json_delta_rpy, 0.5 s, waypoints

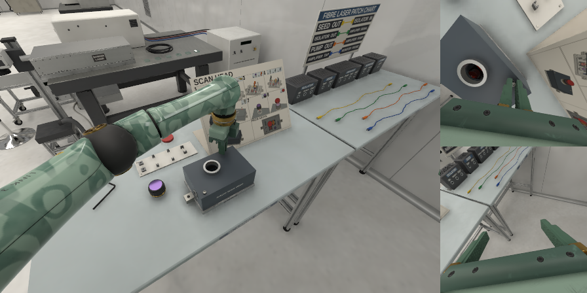R 431 -566 188, 72 -26 -65, -34 -94 0, 110. L 581 27 101, 2 1 -100, 95 -31 2, 8. Base. Camera 143 6 532, 72 5 -69, 7 -100 0

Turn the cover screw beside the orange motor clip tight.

{"right": {"position": {"x": 0.4, "y": -0.3, "z": -0.3}}, "left": {"position": {"x": 0.4, "y": -2.8, "z": -2.7}, "rotation": {"roll": 0.7, "pitch": 1.3, "yaw": -66.7}, "grip": 0.00}}
